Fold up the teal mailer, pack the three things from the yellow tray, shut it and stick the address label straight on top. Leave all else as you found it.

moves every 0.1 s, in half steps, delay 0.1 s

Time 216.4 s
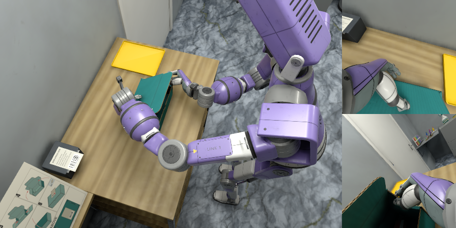C562 R487753434404525508508500600000t518541624i525553627m506553624r490544555e597755436 L453758408542571556578440517075t516499624i524409625m506409625r490460566e501704327

Lt499499500
Rt506537479m499484490
hold
R500504500t503520492i497489496m500491496
R500506500500498496500t499500500i500499500m499500500
Rt499499500i500501500m499501500
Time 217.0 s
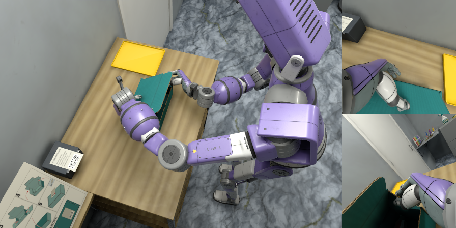C562 R487753434404526508508499600000t518540624i524554627m506553625r490544555e597755437 L453758408542571556578440517074t515498624i524409625m506409625r490460566e501704327

Rt499499500i500502500m499502500
R499504497t499499499i500505501
R499502497498500499500t500499499i500505500m500503499
Rt499492499i500512499m500509500r500498504
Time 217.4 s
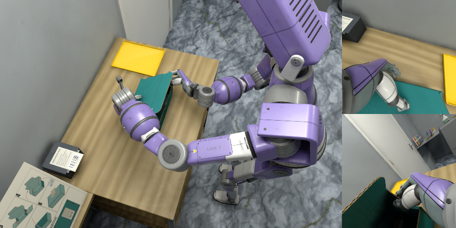C562 R487754434404527507507500600003t517538624i524556627m505556625r490544555e597755437 L453758408542571556578440517074t515498624i524409625m506409625r490460566e501704327

Rt498490500i499515496m500511500r500497506
Ri500512498m501507501r500497507
Ri500503499r500499506
Rt499499500i500497500r500500504
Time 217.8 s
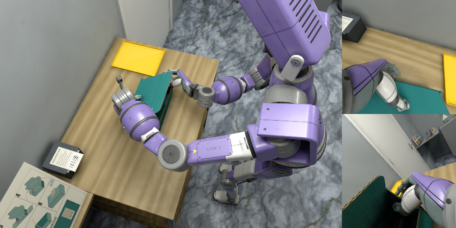C562 R487754434404527507507500600024t516529624i524570625m506566625r490540562e597755436 L453758408542571556578440517074t515498624i524409625m506409625r490460566e501704327

Ri500496500
Rr500500501
Rr500500501
R514500502502488496500
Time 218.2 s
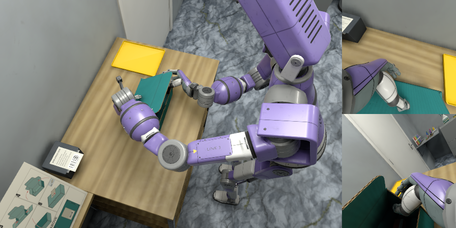C562 R487754434404527507507500600023t515528624i524566625m506566625r490540566e597755436 L453758408542571556578440517074t515498624i524409625m506409625r490460566e501704327

R541498505503466493500
R556492522502448490500e582460626
R543484545502442490500e571430661 Lt499499500
R525476566503440488500e549396675
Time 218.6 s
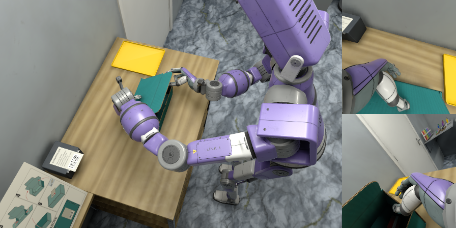C562 R495753436407532483481499598022t515528624i524565625m506566625r490540566e610747458 L453758408542571557578440517074t515498624i524409625m506409625r490460566e501704327

R511474573503440488500e534370666
R508466556509442484500e511356647
R509462519522448479500
R510460491534452473500 Lt499500500
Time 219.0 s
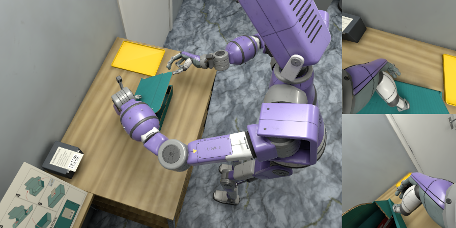C562 R498748447425543450444498583022t515528624i524565625m506566625r490540566e613721488 L453758408542571556578440517074t515498624i524409625m506409625r490460566e501704327

R511460481539452471500
R513460482539452471500
R511460481538452473500
R509462480539450471500
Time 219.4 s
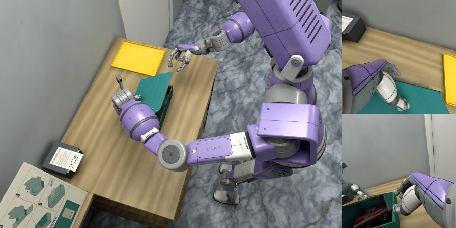C562 R502739442457572445416492554022t515528624i524565625m506566625r490540566e605702497 L453758408542571556578440517074t515498624i524409625m506409625r490460566e501704327

R510462478539450471500
R513464471540450474500
R514468463542450479500 Lt498500500
R517472451545450487500
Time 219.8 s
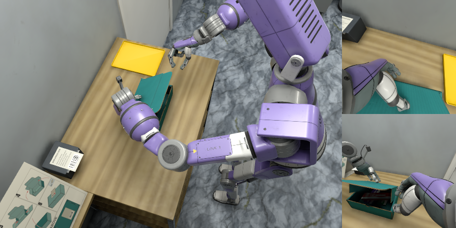C562 R506733437489591460402497520022t515528624i524565625m506566625r490540566e594697499 L453758408542571556578440517074t515498624i524409625m506409625r490460566e501704327

R520480439544452493500
R515484426545456498500
R505488415539466502500
R490494404529478504500e379514446
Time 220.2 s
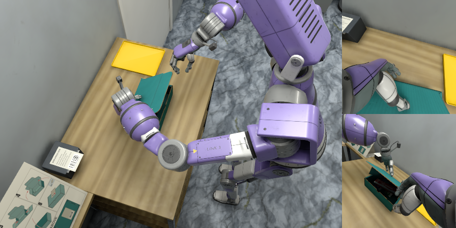C562 R509730426499599485400498492022t515528624i524565625m506566625r490540566e576699494 L453758408542571556578440517074t515498624i524409625m506409625r490460566e501704327

R476500395519490506500e378516430
R468502390513498510500e378518415
R466502389510502511500e389518405
R468502398509500510500
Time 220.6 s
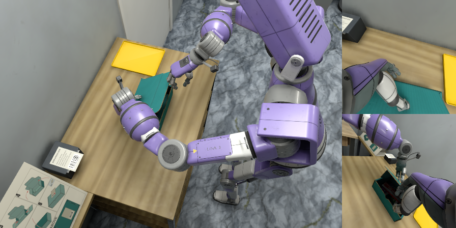C562 R504730405495600498401495485022t515528624i524565625m506566625r490540566e551702477 L453758408542571556578440517074t515498624i524409625m506409625r490460566e500705327

R473500418508500508500
R483502449505500504500
R493502477501500503500
R498500495
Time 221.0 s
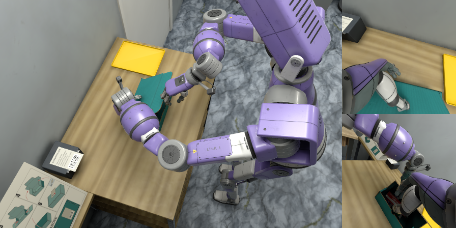C562 R499730391490599503402491485022t515528624i524565625m506566625r490540566e541703465 L453758408542571557578440517074t515498624i524409625m506409625r490460566e501704327

hold
hold
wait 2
R499502502 Lt499499500
hold
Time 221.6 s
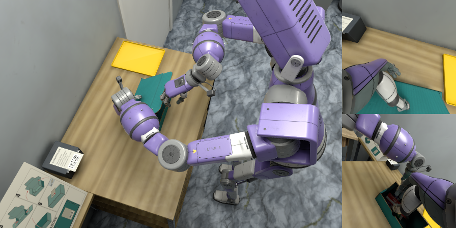C562 R499730391490599503402491485022t515528624i524565625m506566625r490540566e542703466 L453758408542571557578440517074t515498624i524409625m506409625r490460566e501704327

hold
hold
R496504500t500504500i500496500m500495500 L499502497498498499500
R490506502 L500504496497496497500
R488508503t500504500i500495500m500495500 L500504496
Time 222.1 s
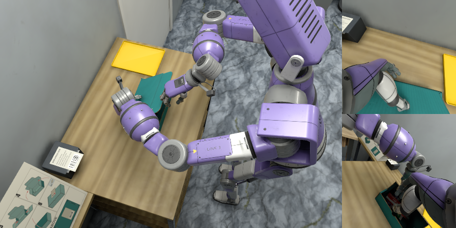C562 R498731391490599503402491485018t515530624i524563625m506563625r490540566e542704466 L453758408542571556577439518074t515498624i524409625m506409625r490460566e501704327

R488510503500502500500t500504500i500495500m500495500 L499502497498498499500
R488512503i500495500m500496500
R486514502t500504500i500495500m500497501 Lt498498500
R487522505501500503500t500504500i500495500m500498502
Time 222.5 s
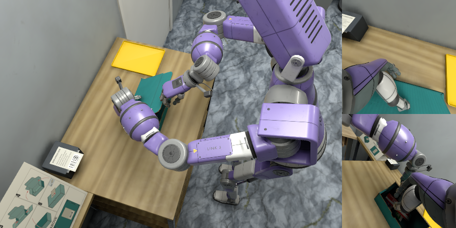C562 R496732391490599503402490485005t515534624i524557625m506552623r490540566e542704465 L453759407542571556576439520074t516498624i524409625m506409625r490460566e500704327

R489534504503502503500t500504500i500495500m500499502 Lt496499500
R493540506502502505500t500504500i500495500
R494542504502502505500t500505500 L502502501
R493542506502500505500t500506500e513516506 Lt497501500
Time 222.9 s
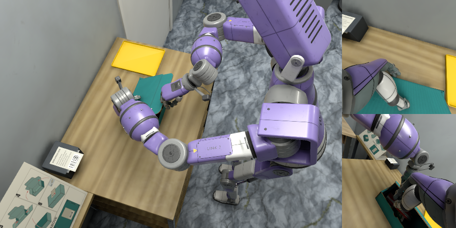C562 R495738391486599504402487485000t515537625i524552626m506544622r490540566e544708466 L453758408542571556577439519074t515496625i524409625m508405625r490460566e500704327

R494544504503500508500t500505498i499498499m501506503e512516503 Lm497506500
R493544506504502511500t500506498r500500498 Li500501500m496503501
R493544506503502512500 Lt502493500i499504500m496507501r500500499
R490544507503502512500t499507498i500499500m501508504r500500497 Lt503484500i499508501m496511501r500500497
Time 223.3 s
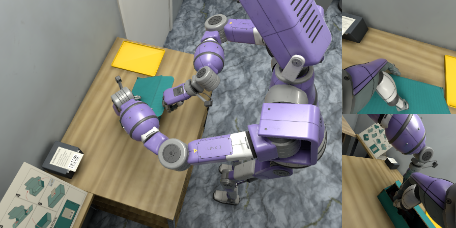C562 R495746391478597506404479484000t517538625i523550625m505540620r490540564e547712466 L452758408541571557578440519077t513496625i524409625m510398625r490460566e500704327

R488544508505502513500t499507498r500500497 Lt503476498i499512500m496517500
R483542508507502514500r500501498 Lt501508500i500499500m497511501r500500502
R481538509506502516500r500501498 Lt498515499i500496499m496511500r500500503
R478534510503500517500 Lt496519499i500492499m496511500
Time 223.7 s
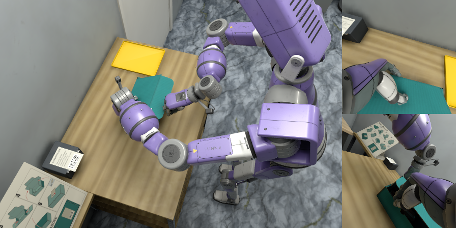C562 R494753391469595510406471484000t517539625i524550625m505541621r490541562e549717465 L452758408542571557577440519064t519487625i524412626m510402625r490460565e500704327

R478530510503500517500e511510500 Lt494515498i500497500m496511500
R474524510504500515500e504506500 Lt494510499m496510500
R467518510504500515500e502504496 Lt494506499i500501500m497508500
R467516510503500512500 Lt494502499i500501500
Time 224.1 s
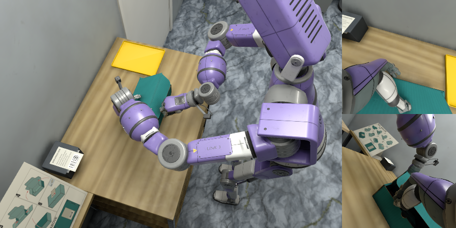C562 R488759393457590513410460482000t517540625i524550626m506544622r490541561e551720465 L452759408542571556577439519080t517504624i524408625m505411625r490460566e500704327

R469508510503500512500 Lt494500500
R480506506 Lt494498500m500503499
R489502504 Lt494496500m500502499
Rt499510497i499495498m500502501 Lt494495500m501501500
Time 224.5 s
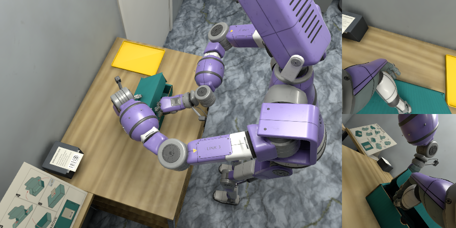C562 R484760395453587514412455482000t517540624i524550626m506544622r490541561e551720465 L453758408542571557576439520079t516505624i524408625m505412625r490460566e500704327

Rt501524490i497489495m499496497 Lt494494500m501500500
Rt503534482i495484492m499491494r500500498 L502506501499502502500t494493500m501500500
R494500504t504533481i494484491m499490493r500501497 L502508505499508508500t493492500
R492500508499502502500t504528484i494483492m500493496 L502512510498514514500t494492500m500499500
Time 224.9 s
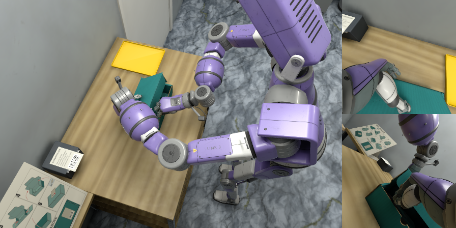C562 R484760395453587514412455482000t516548622i525550626m505540620r490541560e551720465 L453758408543571556577439519077t515502624i524408625m506411625r490460566e500704327

R498498510t504527483i494483491m499495497r500501498 L508514508496516520500m500498500
R504500511t504524485i494485492r500501498 L511518505492516523500t495492500m500497500
R509500510m500496497 L512520503489514524500t495491500
R509498509t504521487i496486493m499498498r500501498 L510522502488512521500
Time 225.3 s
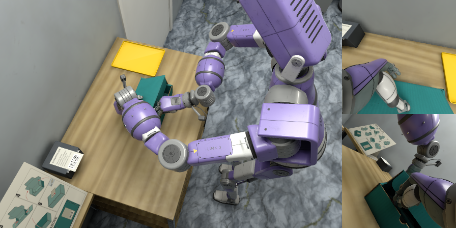C562 R485761396452586514413454482000t515551621i524548624m505538619r490543557e553720466 L454759409539577550585449512077t515501624i524408625m506409625r490460566e501704326

R508496508t502514492i497490496m499501501r500501498 L508524501487510518500t494490500
R506498507t501506496i500494498m499505504r500501498 L505524502488508517500
R504498506t502505497i500494498r499500500 L504516502492504512500t493492501
Rt502505497m499505503r500499502 Lt493492501
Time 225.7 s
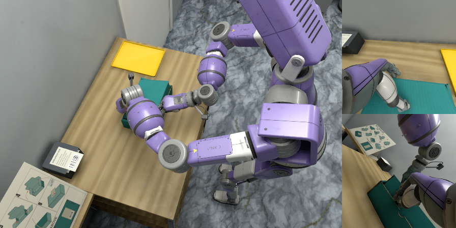C562 R487760397452586514413454482000t514551620i525548625m505538619r490544554e554721467 L455762409534584542591459510075t515499624i524408625m506409625r490460566e501704326

R497498501t502507497i497494497m500504502r500498503
Rt502508497i497493497m500503502r500498503
R499498502501498498500t502509496i496492497m500503502r500499502
R517490512503486493500t502510495i496492496m500502501e506472531 L499508497t495493500
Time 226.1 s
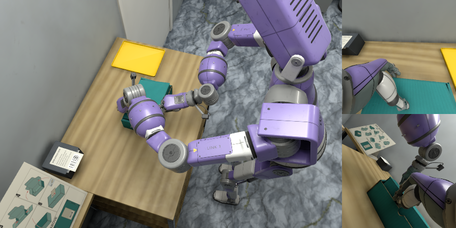C562 R488760397452587514413454482000t515552620i525548625m505539619r490542558e554721467 L455762409533585542591460510074t514497625i524408625m506408625r490460566e501704326

R533480525504474486500t501503499i498495498m500505503r500501498e518450558 L499508497498500504500
R532472541504468482500t500494502i500499500m500508505e528432576 L498512499492504508500
R521470551504466480500t499492502i500500501m500509506e532422576 L497516501487506514500t497494500
R505470557505466483500r500500501e535414568 L497520501485504515500
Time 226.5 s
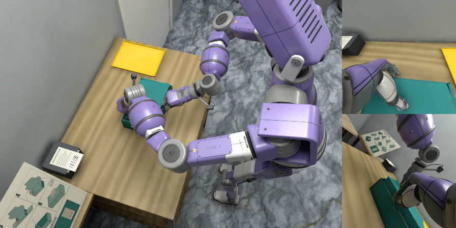C562 R493756403458590509413463466000t516551620i525550626m505540620r490543556e559708481 L455763409531587538592463510073t513497625i524408625m506408625r490460566e501705328

R496470557505468483500i500499500m499509506r500499503 L498518499488502512500
R494470558504470482500t498493502 L498512499492500508500t499495499
R493472560504468482500t497493501r500499502 L497508497t500494500
R493472560503468484500i500501500 L492486499
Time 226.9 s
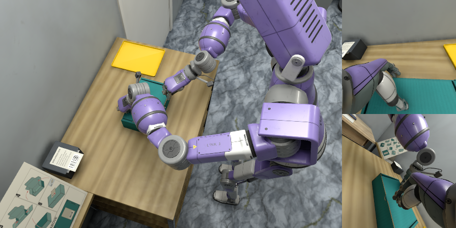C562 R493750416469595504421477443000t516550620i526550626m505539620r490542559e566691491 L454765409526591532595469511075t513498624i524408625m506408625r490460566e501704330

R491472555503472484500t497493501r500500501 L486462498t500494500
R494480534502484490500m498510506 L483444495t501498500
Rt496493502 L486444487t502504500
Rt496493502 L488444484t502505500e490468483
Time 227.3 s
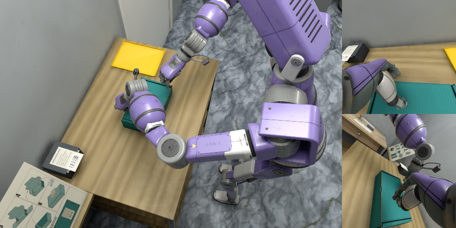C562 R492746424475597501428483433000t516549619i526551626m505539619r490542560e568679493 L452758408525592532595470512069t513493624i524408625m506408625r490460566e499700328

L490448483
Ri501500501 L492468488t501502500
L496486494
hold
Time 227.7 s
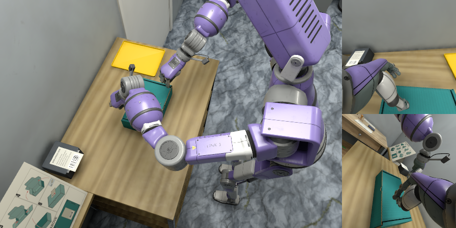C562 R492746424475597502428483433000t516549619i527552626m505539620r490542560e568679493 L450749405525592532595470511074t515498624i524408625m506408625r490460566e498696326

hold
Rm498510506
hold
L499500502
hold
Rt496494501
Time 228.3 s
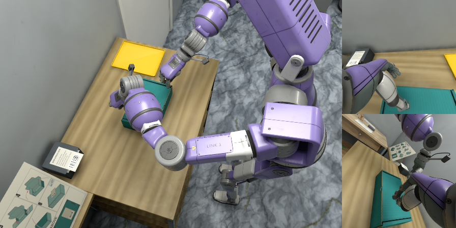C562 R492746424476597502428483433000t515547619i527551626m504545624r490542560e568679493 L450749405525592532595470512074t515498624i524408625m506408625r490460566e498696326

hold
Ri500501500 L500502500
Ri499500500
R500498500 L500498500
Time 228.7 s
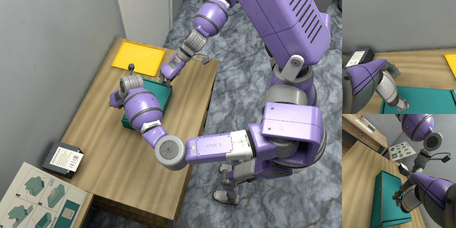C562 R492746424476597502428483433000t513543620i526549625m503549626r490542560e568679493 L450749405525592532595470512074t515498624i524408625m506408625r490460566e498696326

R500496500t500511496i498495498m499494497r500500501e498496504 L500496500e495504498
R500496500t502524489i496488495m499487492r500500499e497504507 L500496500e488510492
Rt502526486i495487493m500486491r500501497e497516512 L500500500e483520490
R500496500t500516492i497496498m499488493e499520513 Le481524489
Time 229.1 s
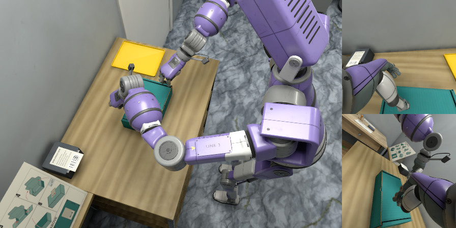C562 R493746424476597502428483433000t515546620i525544624m507549626r490542560e567680494 L450749405525592532595470512074t515498624i524408625m506408625r490460566e496698325

Rt498509495i499499500m494494497r500501497e499524513 Le480528491
Rt499500498i503503501m494497499r500501498e499526513 Le480530491
Rt498495500i502505501m495500500r500501498e499528513 L500498500e481532494
R500498500r500500501e498528510 Le483530495
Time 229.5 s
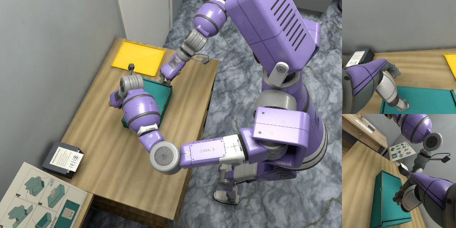C562 R493745424476597502428483433000t512545619i524546624m502549626r490543556e567686497 L450749405525592532595470512074t515498624i524408625m506408625r490460566e492704323

R500500500i501503501r500499502e499526508 L500498500e486528498
Rt500504499i499498500m500497499r500498504e499520506 L500500500e489524500
R498502499t500489503i500501501m501501501r500497509e498516504 Le491518500
Rt500491503e497510501 L500502500
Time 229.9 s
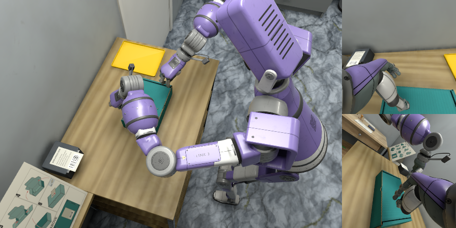C562 R492745424475597502428483433000t512542620i525550626m502549626r490541561e566690498 L450749405525592532595470512074t515498624i524408625m506408625r490460566e490710323

Rt500493503m502502500 L500502500
Rt501499501i499500500
Rm501500499
Rt501501501
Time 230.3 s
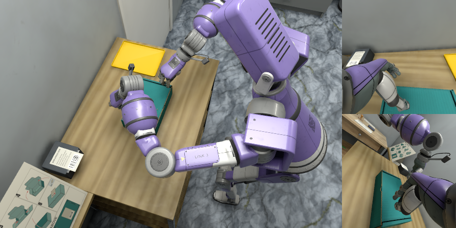C562 R492745424476597502428483433001t513534623i524551626m504551626r490540566e566691498 L450749405525592532595470511074t515498624i524408625m506408625r490460566e489710323

Rt501501501m501500500
Rm501500500 Lt500498500i500502500m500501500
Rt501503501 L499496467500504515500t500493500i500507500m500507500
L498486420496510538500t500488500i500513500m500512500
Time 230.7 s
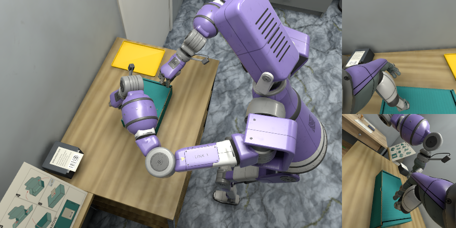C562 R492746424476597502428483433000t514535624i524551626m506551626r490540566e566691498 L450749405524592532595471511072t515497624i524410625m506409625r490460566e490710320

Rt501504500m501500499 L497482387494514552500t500488500i500513500m500512500
Rt501505500 L498482381495516557500t500489500i500512500m500512500
Rt501505500 L490496389495514555500t500490500i500510500m500511500
Rt501508497i498495498m499496498 L478506392495514555500t500492500i500505500m500505500e571506385
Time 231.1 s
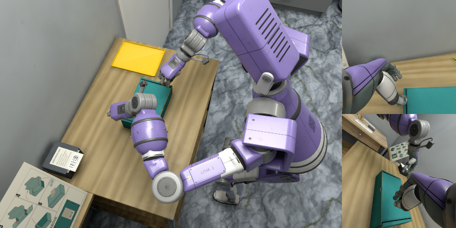C562 R492746424476597502428483433000t515540625i524551626m507551625r490540566e566691498 L447745380487595527599513501039t515481624i524427625m506427625r490460566e500711294

Rt503519492i497490496m499490495r500501498 L463520396495514555500t500498500i500503500m500504500e573504399
Rt503519491i497490495m499489494r500500497 L452528400495514555500i500501500m501500500
Rt502511496i498495498m499494497 L448536400495514557500t500493498i499505499m500504499r500500499
Rt500502499i499499499m499498499r500500497 L446538400494514558500t500498500i500501500m500501500r501500500
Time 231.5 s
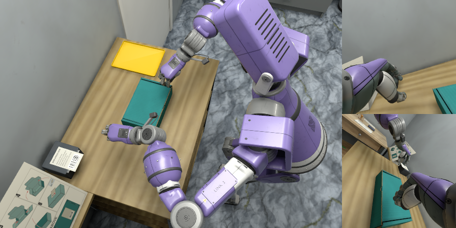C562 R492746424476597502428483433000t515543623i524549625m507549625r490540563e566691498 L438749361458587527588546492033t515478624i524430625m506430625r490460566e515713276

Rt500500499i500499500m499499500r500500497 L449536412494514552500t500493499i500503500m500503500r500500499
Ri500499500 L453534422495512546500t500502501i500498501m500499501e541542481
Rr500501498 L456528437497510542500r500500501e532558497
L443536451499504541500i500498500r500500501e516578518
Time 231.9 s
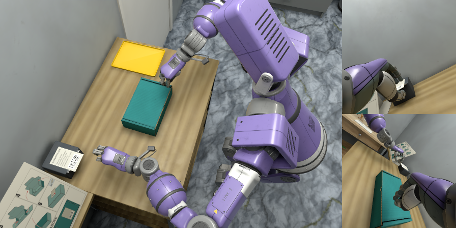C562 R492746424476597502428483433000t515541623i524550626m506550625r490540560e566691498 L427755344433568529566573482027t515474624i524432626m506431625r490460565e524721271

Rr500501500 L431538467503498538500
Ri500499499 L433536492504494530500
L444524508504492521500
Rt501503500i499499499m500499499 L468512512503494512500
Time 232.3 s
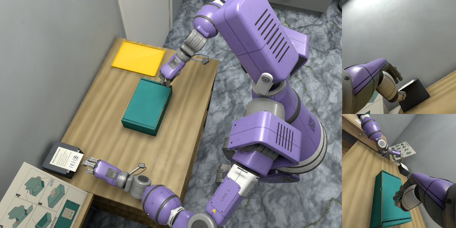C562 R492746424476597502428483433000t515541623i524549625m506549625r490541560e566691498 L414762338418550529547586484030t515476624i524431625m506430626r490460566e521736281

L489502506
hold
L500500500
L497500501
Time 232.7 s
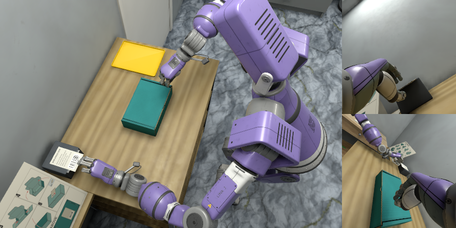C562 R492746424476597502428483433000t515541624i523550625m506550625r490541560e566691498 L411763339416547528545588486030t515476624i524431625m506430626r490460566e520737283

L489502504
L480502506
L472502509
L472500509
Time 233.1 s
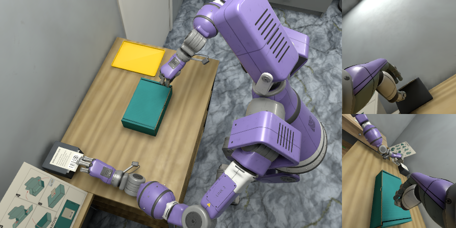C562 R492746424476597502428483433000t515541624i523550625m506550625r490541560e566691498 L408763340416547528545588486030t515476624i524431625m506430626r490460566e518738286

L472500509500498500500
L473500508
L482502505
hold
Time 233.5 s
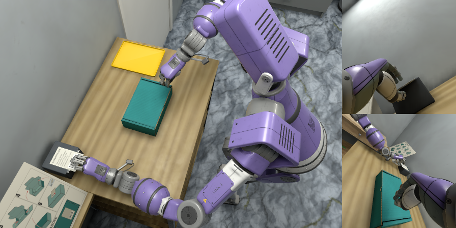C562 R492746424476597502428483433000t515541624i523550625m506550625r490541560e566691498 L402763342416547527545588486030t515476624i524431625m506430626r490460566e514739290

hold
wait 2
Lt500497500i500502500m500503500
Lt500494500i500505500m500505500
Li500505500m500506500
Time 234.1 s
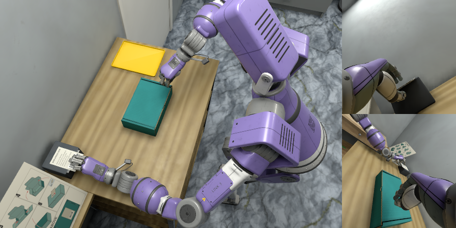C562 R492746424476597502428483433000t515541624i523550625m506550625r490541560e566691498 L402763342416547527545588486027t515474624i524432625m506432626r490460566e514739290

Lt500495500i500505500m500506500
Lt500496500i500505500m500506500
Lt500496500i500505500m500506500
Lt500496500i500505500m500506500
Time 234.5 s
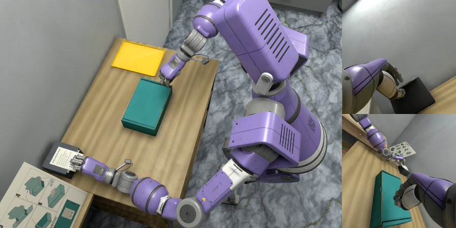C562 R492746424476597502428483433000t515541624i523550625m506550625r490541560e566691498 L402763342416547527545588486013t515468625i524438625m506440626r490460566e515739290

Lt500495500i500505500m500506500
Lt500495500i500505500m500506500
Lt500495500i500506500m500505500
Lt500495500i500506500m500501499
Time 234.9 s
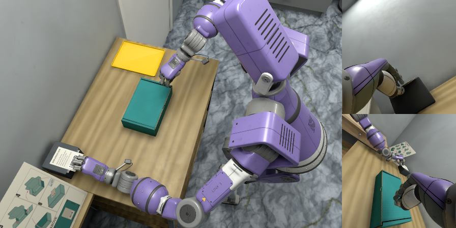C562 R492746424476597502428483433000t515541624i523550625m506550625r490541560e566691498 L402763342416547527545588486002t515463625i524445626m506446626r490460566e515739290

Lt500496498i499502499m500503498
R500500500 Lt501490496i499503498m499507497r500500498
Lt501484493i498506496m499509495r500500497
Lt501484494i498507497m499510495r500500497
